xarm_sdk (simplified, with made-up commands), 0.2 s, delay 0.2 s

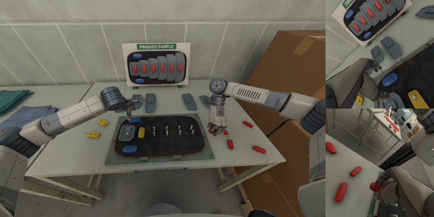R 436 -295 71, 1 0 -100, -99 12 -1, 19, tips 15 29 124, 24 63 125, 6 64 125, -10 40 62, -21 40 56. L 562 141 87, -1 0 -100, -100 1 1, 72, tips 15 -3 125, 24 -90 125, 6 -90 125, -10 -41 63, -22 -40 56. Base. Head -4 44. Camera 131 -6 538, 72 -5 -69, -7 -100 0
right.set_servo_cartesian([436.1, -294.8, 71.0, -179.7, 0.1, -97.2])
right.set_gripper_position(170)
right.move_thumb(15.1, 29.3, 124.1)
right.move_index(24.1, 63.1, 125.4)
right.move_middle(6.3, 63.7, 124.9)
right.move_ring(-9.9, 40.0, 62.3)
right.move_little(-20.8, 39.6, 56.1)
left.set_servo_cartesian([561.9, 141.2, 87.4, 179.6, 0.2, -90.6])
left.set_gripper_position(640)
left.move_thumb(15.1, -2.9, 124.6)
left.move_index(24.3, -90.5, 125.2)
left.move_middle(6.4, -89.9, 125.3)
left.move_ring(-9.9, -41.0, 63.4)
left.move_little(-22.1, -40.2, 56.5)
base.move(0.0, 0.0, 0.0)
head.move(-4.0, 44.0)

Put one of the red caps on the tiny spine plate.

right.set_servo_cartesian([445.0, -205.3, 88.7, -180.1, -0.1, -114.4])
right.set_gripper_position(41)
right.move_thumb(16.2, 43.0, 120.1)
right.move_index(23.0, 55.8, 123.5)
right.move_middle(6.0, 57.4, 122.4)
right.move_ring(-9.9, 40.1, 58.3)
right.move_little(-20.9, 40.1, 53.3)
left.set_servo_cartesian([644.1, 193.0, 87.1, 179.8, 0.2, -90.5])
left.set_gripper_position(643)
left.move_thumb(15.2, -2.1, 124.6)
left.move_index(24.2, -90.7, 125.2)
left.move_middle(6.3, -90.1, 125.3)
left.move_ring(-9.8, -40.4, 65.8)
left.move_little(-21.1, -40.1, 58.1)
base.move(0.0, 0.2, 0.0)
head.move(-3.9, 44.0)
